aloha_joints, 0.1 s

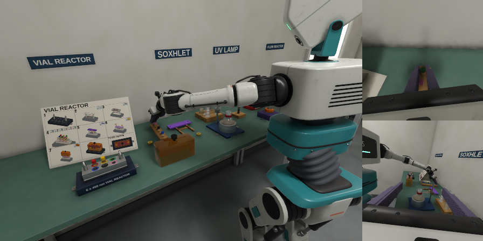R joints 34 38 -16 95 127 -80 117, 449 -102 1085, -8 99 -7, 100 8 3, 128. L joints 67 68 -78 71 -125 46 48, 622 611 874, 58 33 -75, 50 -87 1, 19. Torso joints 351. Base. Camera -448 614 1331, 90 -17 -41, -20 -98 -5
[1.178, 1.179, -1.361, 1.232, -2.180, 0.799, 0.830, 0.15, 0.591, 0.665, -0.280, 1.661, 2.212, -1.397, 2.036, 1.00, 0.351, 0.000, 0.000, 0.000]

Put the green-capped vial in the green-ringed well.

[1.178, 1.179, -1.361, 1.232, -2.179, 0.799, 0.829, 0.10, 0.591, 0.665, -0.280, 1.661, 2.212, -1.397, 2.036, 1.00, 0.351, 0.000, 0.000, 0.000]
